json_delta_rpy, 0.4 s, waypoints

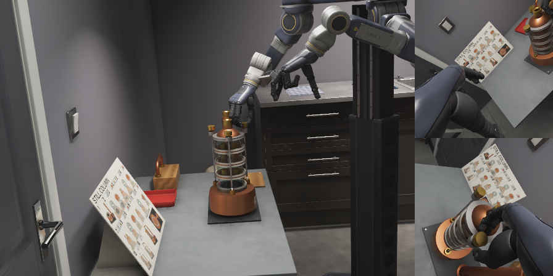R 404 -174 334, 0 -1 -100, 100 6 0, 32, tips 15 23 124, 23 70 125, 6 70 125, -10 41 65, -21 39 59. L 513 229 491, 0 0 -100, -64 77 0, 96, tips 15 12 123, 24 -106 124, 6 -106 125, -10 -41 66, -21 -39 60. Base. Camera 1533 1309 753, -53 -81 -24, -83 56 -8

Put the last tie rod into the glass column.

{"right": {"position": {"x": -0.8, "y": -0.6, "z": 0.7}, "rotation": {"roll": 0.4, "pitch": 0.1, "yaw": 43.7}, "thumb": {"thumb_x": 0.1, "thumb_y": -0.8, "thumb_z": 0.0}, "middle": {"middle_x": 0.0, "middle_y": -0.3, "middle_z": 0.0}, "ring": {"ring_x": 0.0, "ring_y": -1.0, "ring_z": 0.7}, "little": {"little_x": 0.3, "little_y": 0.0, "little_z": 0.2}}, "left": {"position": {"x": 0.5, "y": -0.2, "z": -0.1}, "rotation": {"roll": 0.1, "pitch": 0.0, "yaw": 0.0}, "thumb": {"thumb_x": 0.0, "thumb_y": -0.1, "thumb_z": -0.6}, "index": {"index_x": 0.0, "index_y": -0.3, "index_z": -0.4}, "middle": {"middle_x": 0.0, "middle_y": 0.2, "middle_z": -0.1}, "ring": {"ring_x": -0.1, "ring_y": 0.0, "ring_z": -0.6}, "little": {"little_x": 0.3, "little_y": -0.4, "little_z": 0.0}}, "base": {"forward": -0.2, "left": 0.1, "turn_left": 0.0}}
